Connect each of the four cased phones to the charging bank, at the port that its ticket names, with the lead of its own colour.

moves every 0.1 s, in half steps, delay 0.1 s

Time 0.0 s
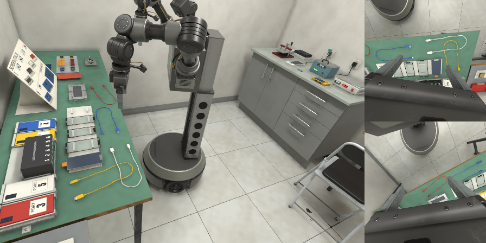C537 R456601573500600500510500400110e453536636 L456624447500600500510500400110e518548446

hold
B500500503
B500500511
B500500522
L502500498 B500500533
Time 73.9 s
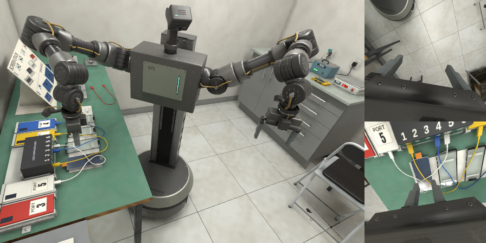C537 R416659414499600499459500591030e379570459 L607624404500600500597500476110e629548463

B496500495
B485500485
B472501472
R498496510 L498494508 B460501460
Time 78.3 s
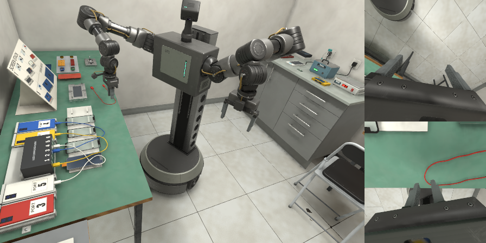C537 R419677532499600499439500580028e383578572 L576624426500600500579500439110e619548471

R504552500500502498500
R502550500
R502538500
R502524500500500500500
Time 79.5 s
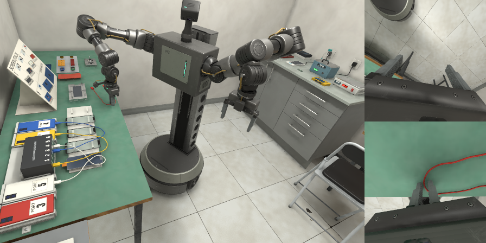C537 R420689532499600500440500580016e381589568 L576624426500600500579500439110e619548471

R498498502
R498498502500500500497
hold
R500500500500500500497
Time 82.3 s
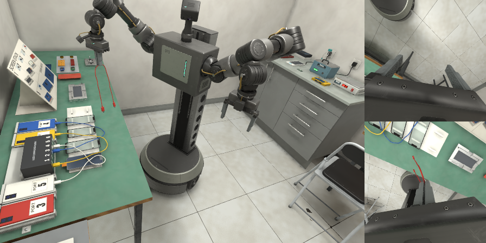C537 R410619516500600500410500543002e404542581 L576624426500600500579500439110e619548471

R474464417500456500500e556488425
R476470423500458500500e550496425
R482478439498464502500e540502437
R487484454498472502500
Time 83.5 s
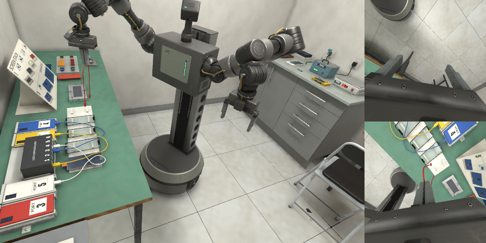C537 R403610494500600499400500503002e421540558 L576624426500600500579500439110e619548471

hold
hold
hold
hold
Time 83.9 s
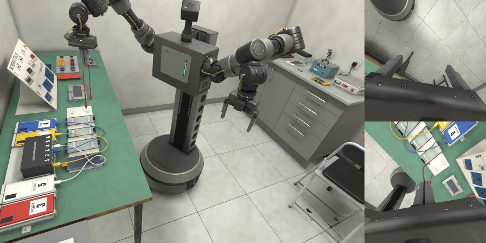C537 R403610494500600499400500503002e421540558 L576624426500600500579500439110e619548471

hold
hold
hold
hold
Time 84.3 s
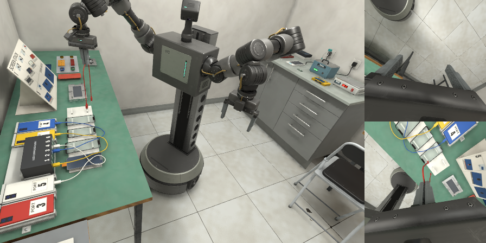C537 R403610494500600499400500503002e421540558 L576624426500600500579500439110e619548471

hold
hold
hold
hold
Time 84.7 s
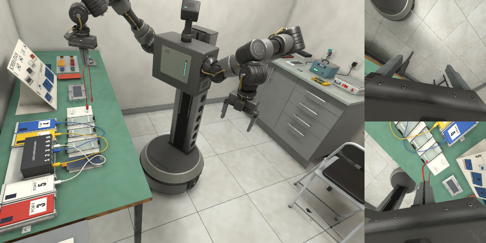C537 R403610494500600499400500503002e421540558 L576624426500600500579500439110e619548471

hold
hold
hold
hold
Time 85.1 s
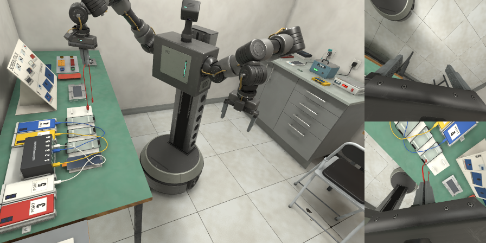C537 R403610494500600499400500503002e421540558 L576624426500600500579500439110e619548471

hold
hold
hold
hold
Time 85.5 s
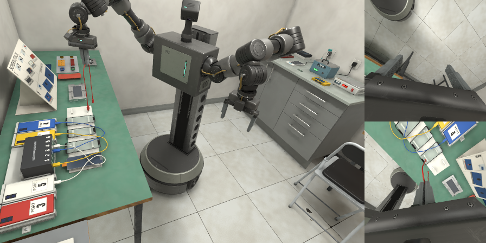C537 R403610494500600499400500503002e421540558 L576624426500600500579500439110e619548471

hold
hold
hold
hold
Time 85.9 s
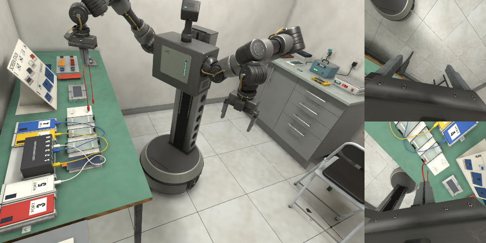C537 R403610494500600499400500503002e421540558 L576624426500600500579500439110e619548471

hold
hold
hold
hold
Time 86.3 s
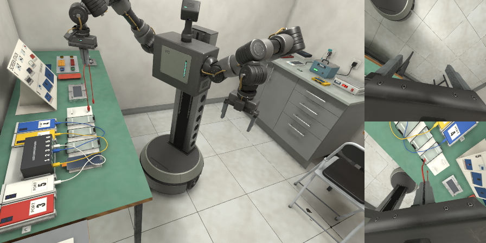C537 R403610494500600499400500503002e421540558 L576624426500600500579500439110e619548471

hold
B501500501
B507500506
B517500514
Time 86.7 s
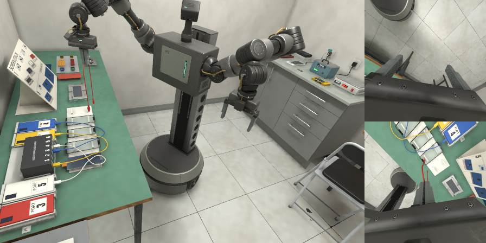C537 R404610494500600499400500502002e421540558 L576624426500600500580500440110e619548471

B527500520
B536500523
L498502494 B545500530
B552501539
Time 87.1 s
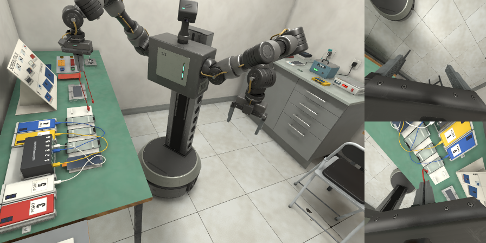C537 R404610471500600499400500493002e416540540 L583624420500600500585500447110e621548470

R500500498500498500500 L500500500 B558501547
B562502551
L504504496 B563502554
R502500498 B566502557
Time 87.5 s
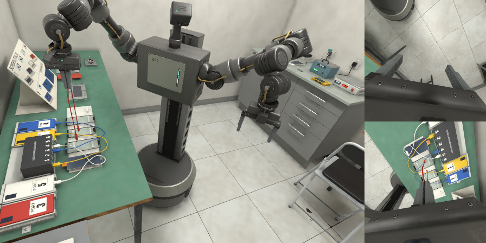C537 R408610431500600499403500477002e410540503 L592624408500600500592500461110e623548463

B566502557
B563502557
B558502554
B554502550
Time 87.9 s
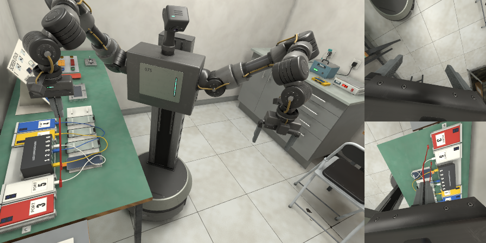C537 R420610387500600500408500460002e409540458 L605624397500600500597500477110e626548457

B548501544
B539501536
B531501530
L498496504 B521500520
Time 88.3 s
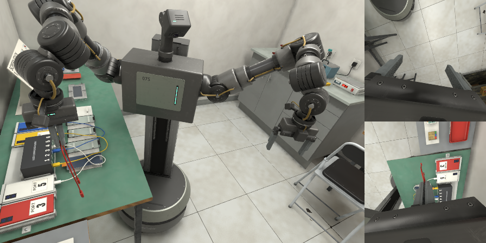C537 R434610359500600500414500449002e414540426 L616624392500600500599500490110e629548453

R498496508 L498498504 B511500509
B503500498
B499500481
B499500463
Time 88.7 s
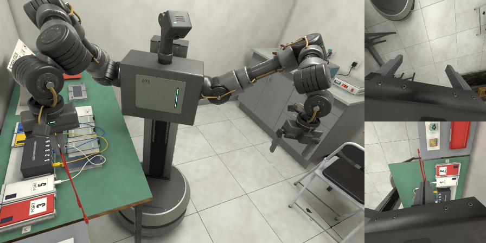C537 R435610355500600500414500448002e416540417 L617624389500600500600500491110e630548451

R494500500 L494498498 B500500451
L494500494 B500500447
B500500454
R500498502500502500500 B500500468
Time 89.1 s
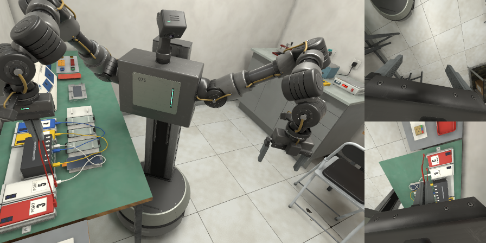C537 R414610365500600500408500461002e406540430 L599624372500600500597500476110e623548433

R506496502 B500500486
R508498500 L508500504
hold
hold
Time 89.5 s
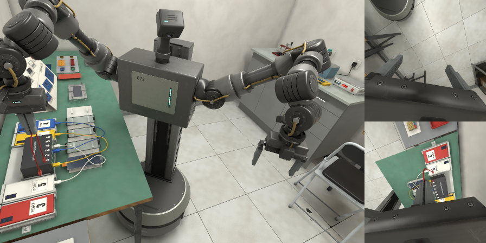C537 R410610369500600499406500466002e402540435 L595624368500600500596500472110e619548426

hold
hold
hold
hold
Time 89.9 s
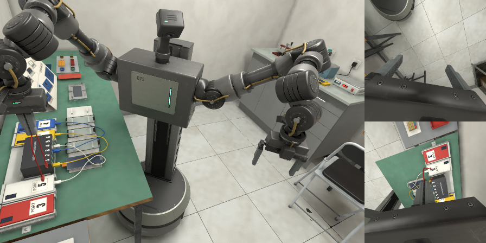C537 R410610369500600499406500466002e403540435 L595624369500600500596500472110e619548426

hold
hold
hold
hold
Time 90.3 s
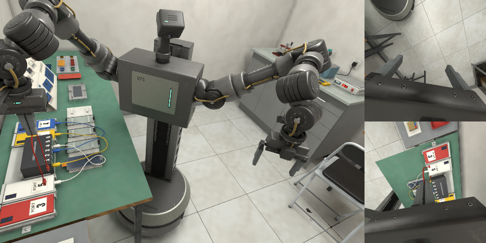C537 R410610369500600499406500466002e403540435 L595624369500600500596500472110e619548426

hold
hold
hold
hold
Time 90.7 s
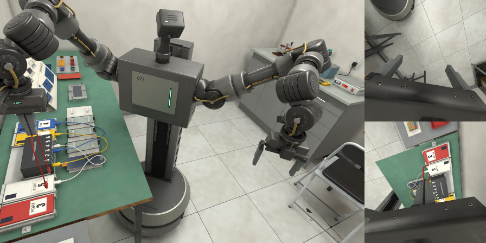C537 R410610369500600499406500466002e403540435 L595624369500600500596500472110e619548426

hold
hold
hold
hold
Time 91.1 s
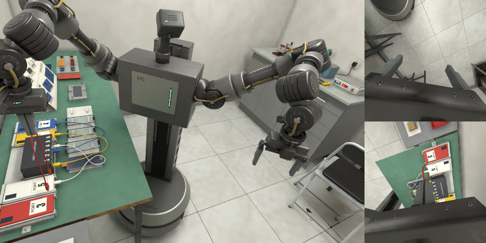C537 R410610369500600499406500466002e403540435 L595624369500600500596500472110e619548426

hold
hold
hold
hold
